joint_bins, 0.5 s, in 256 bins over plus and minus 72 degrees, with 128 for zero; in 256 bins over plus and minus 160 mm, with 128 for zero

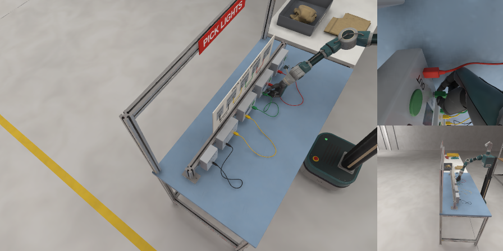R joints 74 -2 -115 56 76 -15 -148, 653 236 912, 67 73 -12, -23 5 -97, 0, tips 9 41 121, 15 61 125, 7 45 63, -10 43 56, -22 41 51. Torso joints 796. Base. Camera 372 1277 2252, 36 -36 -86, -80 -59 -9

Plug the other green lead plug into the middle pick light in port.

126 129 132 128 128 126 124 0 128 128 128 128 128 128 128 128 128 128 128 128 128 128 128 129 128 128 128
